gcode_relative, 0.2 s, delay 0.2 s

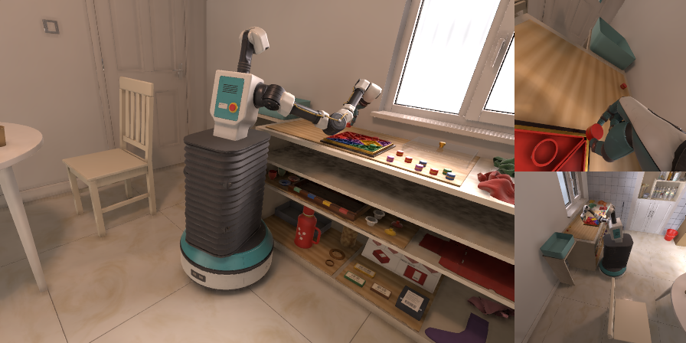R 538 -483 887, 2 0 -100, 61 79 1, 14, tips 15 28 124, 15 68 125, 7 45 65, -10 42 58, -21 41 52. Base. Camera -1127 -733 1215, 82 41 -40, 48 -88 7

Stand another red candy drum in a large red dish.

G91 G1 X-19.0 Y0.0 Z-8.0 A0.0 B-0.1 C3.8 S0.0
